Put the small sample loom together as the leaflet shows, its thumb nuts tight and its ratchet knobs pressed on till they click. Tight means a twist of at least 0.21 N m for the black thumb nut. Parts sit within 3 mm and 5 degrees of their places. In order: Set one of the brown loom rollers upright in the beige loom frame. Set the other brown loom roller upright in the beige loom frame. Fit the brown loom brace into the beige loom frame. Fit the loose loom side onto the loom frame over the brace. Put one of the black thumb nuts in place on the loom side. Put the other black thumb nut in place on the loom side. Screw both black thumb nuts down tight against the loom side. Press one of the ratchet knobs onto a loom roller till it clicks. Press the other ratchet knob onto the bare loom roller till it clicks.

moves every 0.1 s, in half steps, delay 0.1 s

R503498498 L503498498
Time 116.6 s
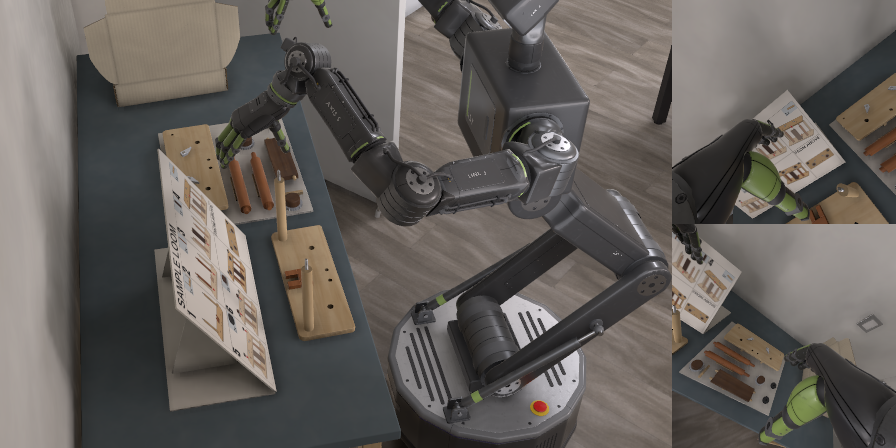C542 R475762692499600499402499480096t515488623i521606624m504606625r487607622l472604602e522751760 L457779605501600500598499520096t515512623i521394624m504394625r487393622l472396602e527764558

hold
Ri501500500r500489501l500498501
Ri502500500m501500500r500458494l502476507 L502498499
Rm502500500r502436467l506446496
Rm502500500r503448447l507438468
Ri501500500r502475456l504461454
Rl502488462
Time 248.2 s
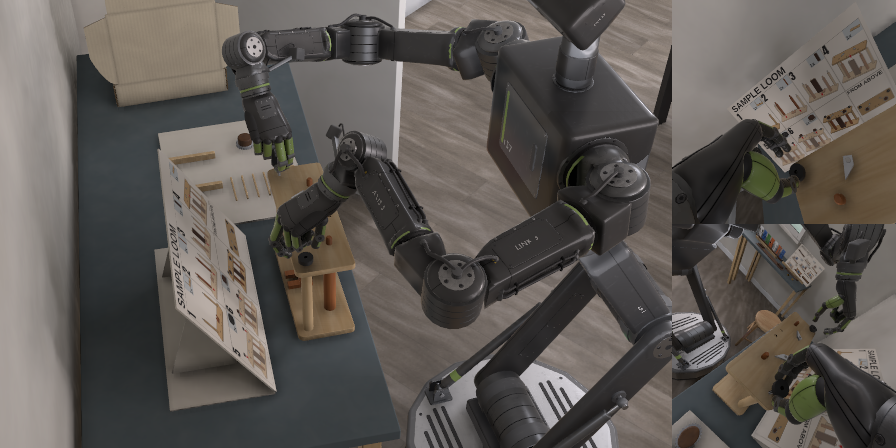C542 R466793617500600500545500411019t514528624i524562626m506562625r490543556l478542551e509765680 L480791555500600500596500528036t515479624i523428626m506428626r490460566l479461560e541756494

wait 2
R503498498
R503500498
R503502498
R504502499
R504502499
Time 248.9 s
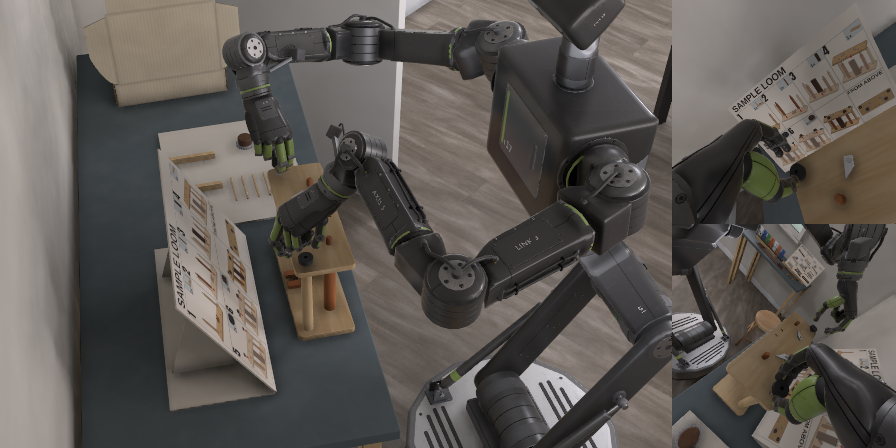C542 R466793617500600500545500411019t514528624i524562626m506562625r490543556l478542551e509766680 L480791554500600500596500528036t515479624i523428626m506428626r490460566l479461560e541756494

R502502499
R502502499
R503502498
R503502498
R504502499
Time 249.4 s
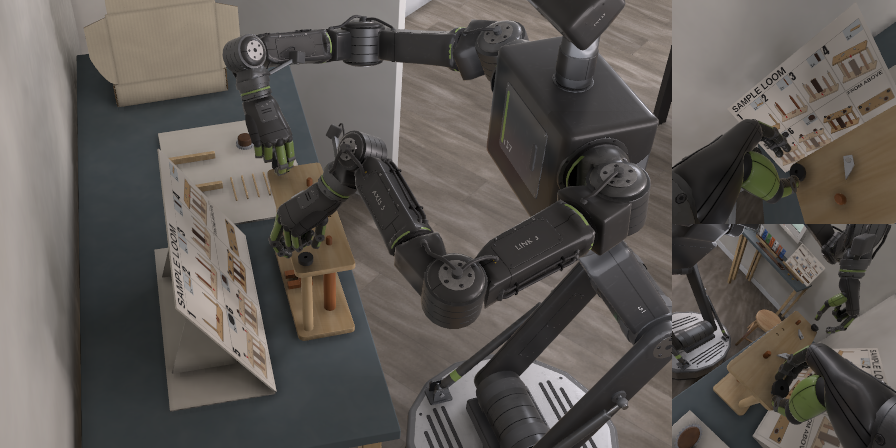C542 R466795617500600500545500411019t514528624i524562626m506562625r490543556l478542551e509766680 L480791554500600500596500528036t515479624i523428626m506428626r490460566l479461560e541756494

R504504499
R502506499
R502508499
R503508498
R503506498
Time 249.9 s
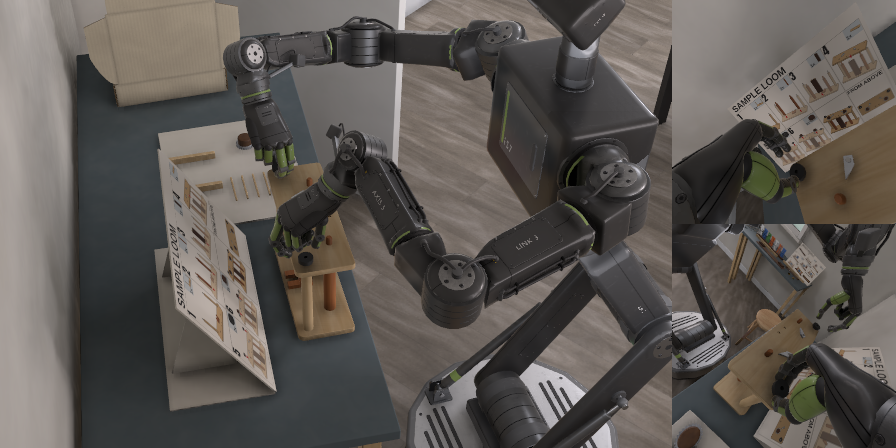C542 R466797617500600500545500411019t514528624i524562626m506562625r490543556l478542551e509767680 L480791554500600500596500528036t515479624i523428626m506428626r490460566l479461560e541756494

R504504499
L504498499
hold
hold
hold
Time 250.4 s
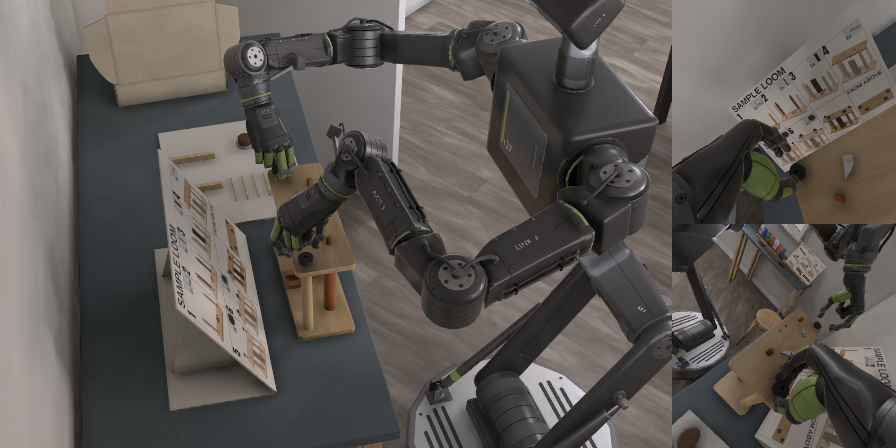C542 R466798617500600500545500411019t514528624i524562626m506562625r490543556l478542551e510768680 L481791554500600500596500528036t515479624i523428626m506428626r490460566l479461560e541756494

hold
Rt504523492i498486495m500491497 L504502499t500498500i500501500m500501500
Rt505527490i497484494m500489496 L507508500
Rt505529490i497483494m500488496 L510514500
Rm500488495 L512518499
Rt505529489 L510520500
L508518501
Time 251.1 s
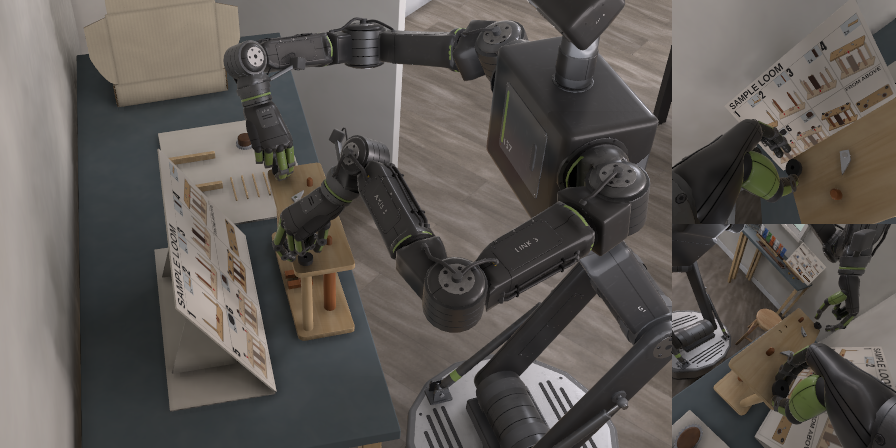C542 R466798617500600500545500411019t514528624i523562626m506561625r490543556l478542551e510768680 L482795555500600500596500528033t515477624i523429626m506429625r490460566l479461560e542759493

L506512501
L502506499t500494500i500507500m500506500
L502502499t500490500m500511500
Lt500495500i500507500m500506500
Lt500500499i500506500m500505500
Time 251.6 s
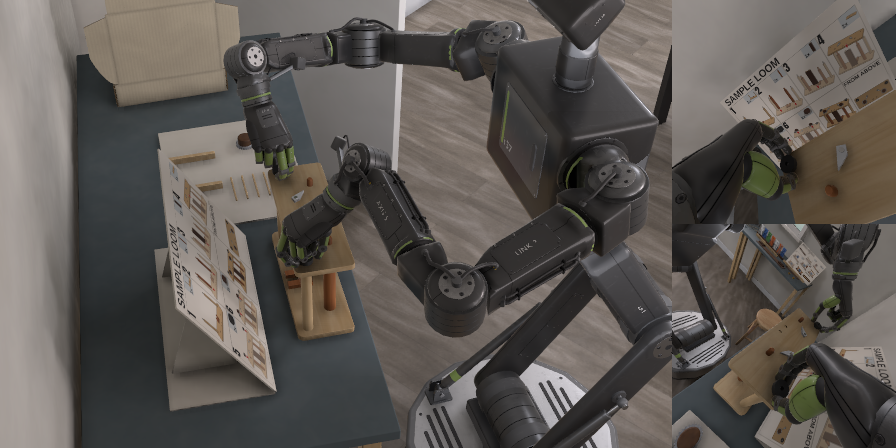C542 R466798617500600500545500411018t514528624i523562626m506561625r490543556l478542551e510768680 L482798555500600500596500528024t515473625i523434626m506434626r490460566l479461560e542760493

Lt501490497i500506498m500504497r500500499l500500499
Lt502479493i499511496m500509495r500500497l501500497
Lt503470489i498514494m500512493
Lt503472490m500512495r500500497l501499497
R503500498500506500500 L503496500500506500500m499512495r500500497l501499497
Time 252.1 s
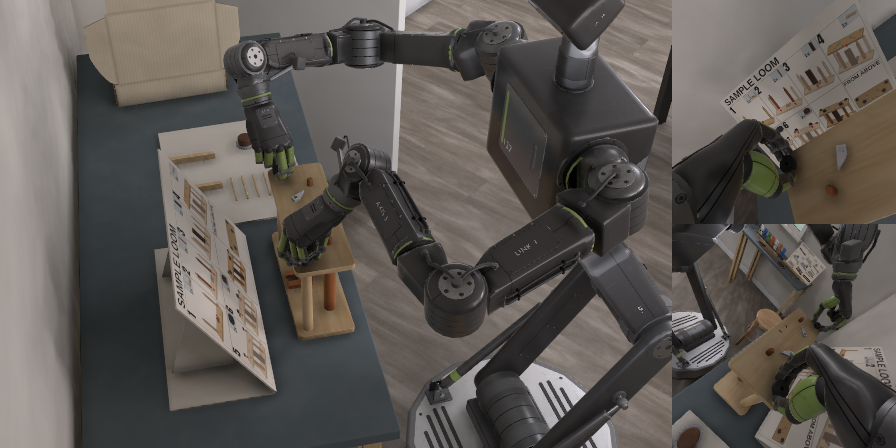C542 R466798617500600500545500411018t514528624i523562626m506561625r490543556l478542551e510768680 L483798555500600500596500528019t514470624i524437625m506437624r490460564l479461557e542760493

R502500499500538500500 L503498500500542500500t504473490
R502502499500574500500 L503498500500580500500r500500497l500500498e536494448
R502502499500590500500 L504498499500596500500r500500497l500500498
R502504499500594500500 L504498499501598502500
R503504500500588500500e536484545 L502498499501594502500i497515495r500499497l500499498e521492474
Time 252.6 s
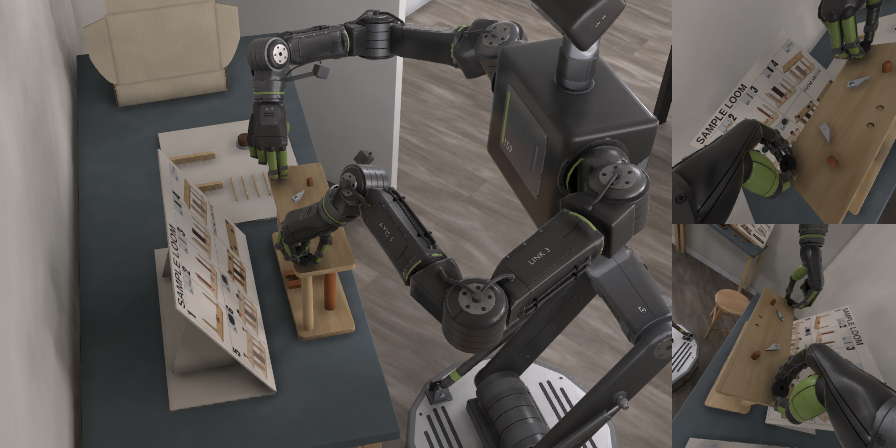C542 R466798617500600500492500400018t514528624i523562626m506562625r490543556l478542551e516768689 L483798555501600499595499470019t514470624i524436625m505437625r490460559l479460554e548759485

R503504500500584500500 L500498500501590502500
R503504500500582500500 L500498500501586502500
R503504500500582500500 L500496500500586500500r500499499l500499499
R503504500500582500500 L502498499500590500500
R503504500500588500500 L503498500500596500500
